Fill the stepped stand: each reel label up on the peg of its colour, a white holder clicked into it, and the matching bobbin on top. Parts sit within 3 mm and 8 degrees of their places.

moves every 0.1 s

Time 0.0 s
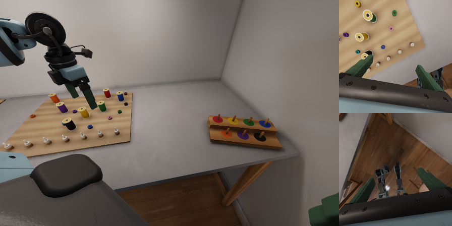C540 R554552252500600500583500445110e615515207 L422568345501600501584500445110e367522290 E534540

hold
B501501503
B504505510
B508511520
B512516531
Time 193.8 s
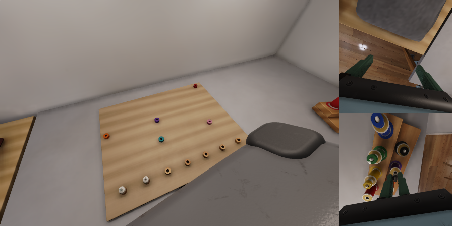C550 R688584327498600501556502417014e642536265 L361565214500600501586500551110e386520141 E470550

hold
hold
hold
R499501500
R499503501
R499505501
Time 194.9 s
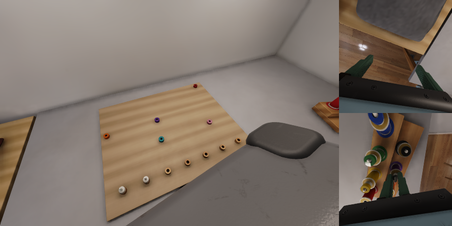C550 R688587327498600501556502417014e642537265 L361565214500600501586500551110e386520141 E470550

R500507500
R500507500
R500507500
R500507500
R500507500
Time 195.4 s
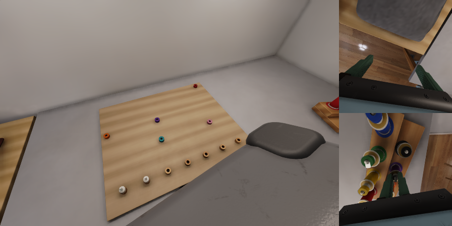C550 R688589327499600502556502417014e643537265 L361565214500600501586500551110e386520141 E470550

R500509500
R501501501500500500500
R500501501
hold
hold
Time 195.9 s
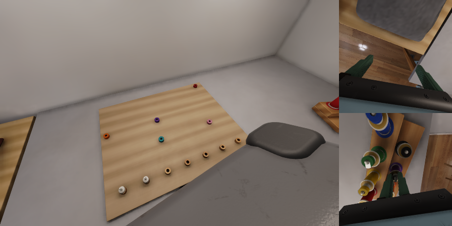C550 R688589327499600502556502417014e642537264 L361565214500600501586500551110e386520141 E470550

hold
hold
R499501500500500501517
hold
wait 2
R500499500
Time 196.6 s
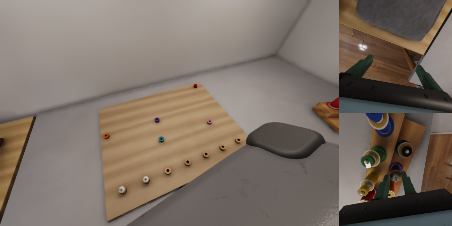C550 R687590327498600502556502417031e642537264 L361565214500600501586500551110e386520141 E470550

R500489500
R500477500
R498463501
R494455503499499500500
R484460505499495500500e497489500
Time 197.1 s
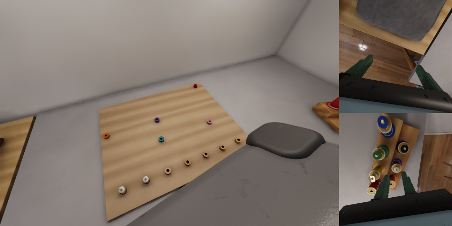C550 R686575328498600501556502417031e641532266 L361565214500600501586500551110e386520141 E470550

R472472508500492499500
R458489510500491500500
R445503510500490500500
R436509510500490500500
R432510509500490501500e502506490
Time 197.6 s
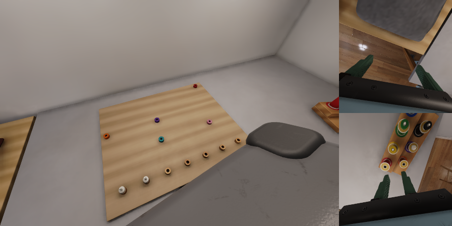C550 R662570332499600501569501428031e642530258 L361565214500600501586500551110e386520141 E470550

R430510508500490501500e501506495
R430509507500490501500e501506502
R430508505500490501500
R429508505500490501500
R429508504499490501500
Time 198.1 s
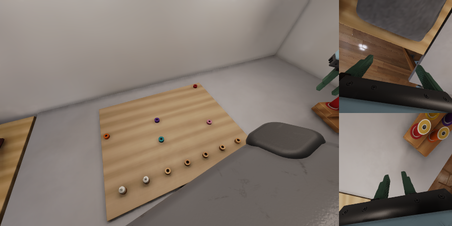C550 R625574335500600501582501442031e642532260 L361565214500600501586500551110e386520141 E470550

R429507503499490501500e496507528
R429506502500490501500e494510533
R429505501500490501500
R429505498500490501500
R429505495500489501500
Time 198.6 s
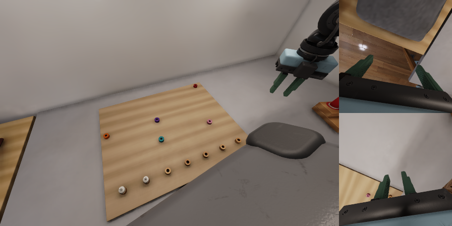C550 R587577335500600500591500458031e638536278 L361565214500600501586500551110e386520141 E470550

R430505492500489501500
R431505490500490501500
R432504486500491500500
R432504482500490500500e458518554
R433504478500490501500e452515550
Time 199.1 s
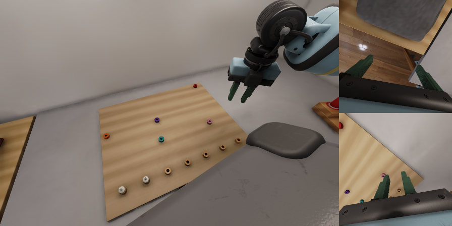C550 R550579328500600500597500476031e621545307 L361565214500600501586500551110e386520141 E470550

R435504475499490501500e445514547
R437504470499490501500e440511542
R438504466499490501500e439499536
R440504462500490501500e437488530
R443504459500490500500e434486525
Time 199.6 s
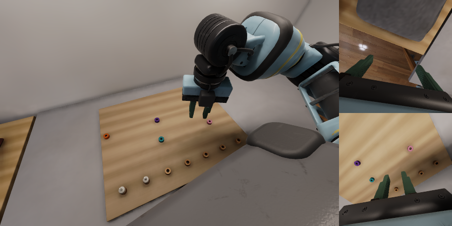C550 R516581311500600500600500495031e589547328 L361565214500600501586500551110e386520141 E470550

R446505455499490500500e430485518
R449506453499490501500e427490510
R452507450499489501500e427497504
R455508448499489501500e427500497
R462513451499490501500
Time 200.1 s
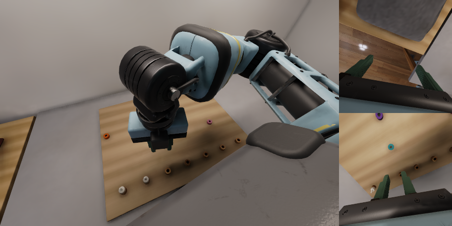C550 R490585285501600500599499514031e549543333 L361565214500600501586500551110e386520141 E470550

R471519459499491500500
R482521473499493500500
R492518487500496501500
R498512496
R499505499
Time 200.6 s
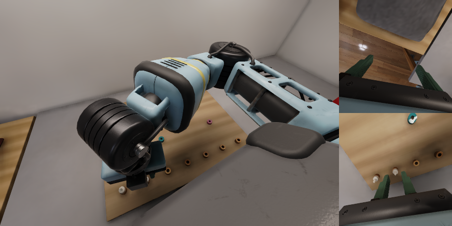C550 R481594272501600500597499524031e533548329 L361565214500600501586500551110e386520141 E470550

hold
hold
R500501500
hold
R500500500
hold
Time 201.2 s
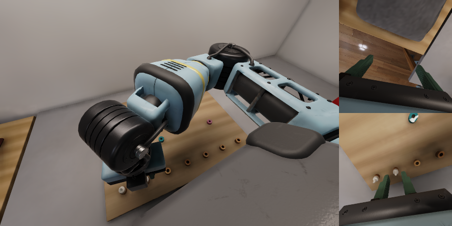C550 R481594272501600500597500524031e533548329 L361565214500600501586500551110e386520141 E470550

R500502500
R501509500
R501515500
R501515500
R500512500
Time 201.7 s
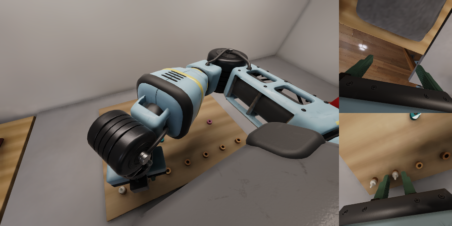C550 R481600272501600500597499524031e534551329 L361565214500600501586500551110e386520141 E470550

R500508500
R500504500
hold
hold
R500500500500499500470
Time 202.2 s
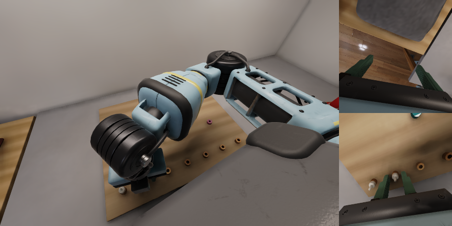C550 R481601272501600500597500524028e534553329 L361565214500600501586500551110e386520141 E470550

hold
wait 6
R501500500
hold
hold
R500488500
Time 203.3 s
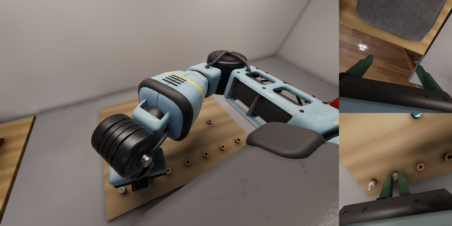C550 R482601272500600500597500525014e534553329 L361565214500600501586500551110e386520141 E470550

R501476502500501500500
R507475512500503500500
R515482524500506500500
R523488535500507500500
R530491542500507500500e556494509
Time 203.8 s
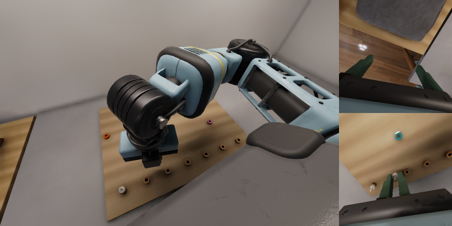C550 R489591284500600499599500517014e545547332 L361565214500600501586500551110e386520141 E470550

R535494544500508499500e563494506
R538495543500508499500
R540496541501508500500
R542497538501507500500
R543497536500507500500
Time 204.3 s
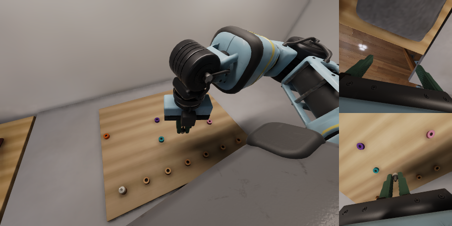C550 R510588306499600499600501503014e580546331 L361565214500600501586500551110e386520141 E470550

R545498534500508499500
R547498532500508499500
R548497529501507499500e553494472
R550497527501507500500
R551497524500508500500
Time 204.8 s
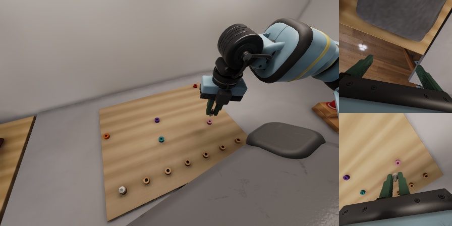C550 R536587322499600499599501488014e610545317 L361565214500600501586500551110e386520141 E470550

R552498521500508499500
R553498519500507499500
R554498516500507500500
R554497513501508500500
R555497511501508499500
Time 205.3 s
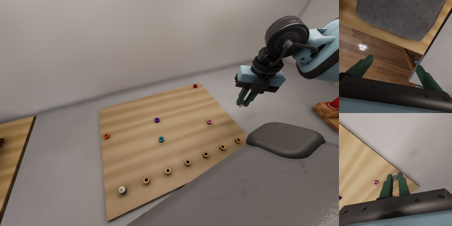C550 R565585331499600500597501474014e630542295 L361565214500600501586500551110e386520141 E470550

R556497509500508499500e522499461
R556497507500508500500
R556497505500507500500
R556497503500507499500
R556497501500508499500
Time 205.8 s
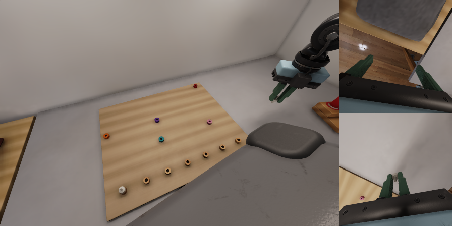C550 R595584334498600500592501461014e640541274 L361565214500600501586500551110e386520141 E470550

R556496500500508499500e508499469
R556496499500507500500e506500472
R556496498500507500500e504501477
R557496496500508499500e503500479
R556496495500508499500e502499483
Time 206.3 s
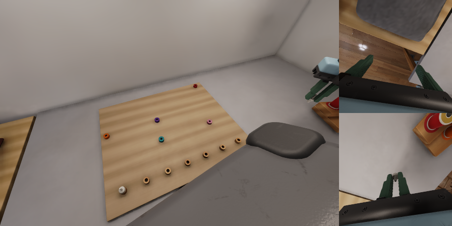C550 R626582333498600500585502448014e643540260 L361565214500600501586500551110e386520141 E470550

R556495495500508500500
R556495494500507500500e500488489
R556494493500507499500
R555493491500508499500
R553493490500508499500
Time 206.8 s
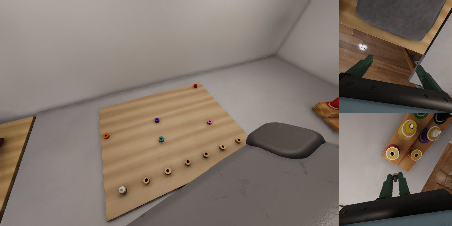C550 R656579330497600500577502436014e643536254 L361565214500600501586500551110e386520141 E470550

R549499489500507499500
R541505489500507499500
R526511492500505500500e501506501
R512514496
R503511499
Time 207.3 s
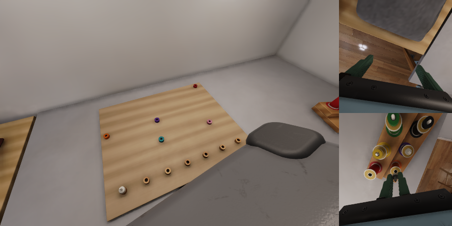C550 R671583326497600500571502430014e643537254 L361565214500600501586500551110e386520141 E470550

R500505500500501499500
R499501500
R500500500500500500500
hold
hold
hold
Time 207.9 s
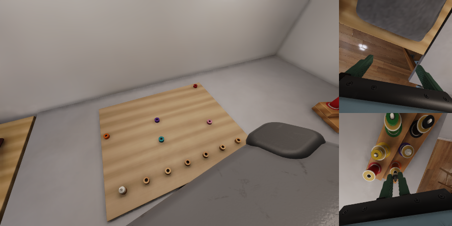C550 R671584326498600500571502430014e643537254 L361565214500600501586500551110e386520141 E470550

R499502500
R499505500
R499506500
R500505500
R500505500
